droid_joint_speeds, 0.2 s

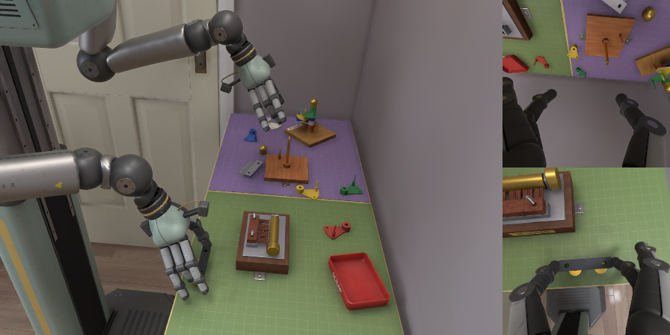R joints -27 22 -42 115 40 -50 97, 323 -141 45, 51 0 -86, 1 -100 1, 77, tips 0 -50 145, 23 79 145, 0 45 147, -23 78 145. L joints -20 3 1 133 -17 -78 -72, 456 224 224, 57 -1 -82, 0 100 -1, 92, tips 0 56 145, 23 -102 129, 0 -54 147, -23 -102 129. Torso joints 925. Base. Camera 465 -706 666, -7 83 -56, 99 10 3

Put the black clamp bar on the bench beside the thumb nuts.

[-0.06, 0.04, 0.03, -0.15, -0.18, 0.18, 0.20, 0.50, 0.000, 0.000, 0.000, 0.000, 0.000, 0.000, 0.000, 0.000, 0.000, 0.000, 0.000, 0.000, 0.01, -0.01, 0.01, 0.00, -0.01, -0.01, -0.01, 0.26, 0.000, 0.000, 0.000, 0.000, 0.000, 0.000, 0.000, 0.000, 0.000, 0.000, 0.000, 0.000, -0.003, 0.000, 0.000, 0.00]
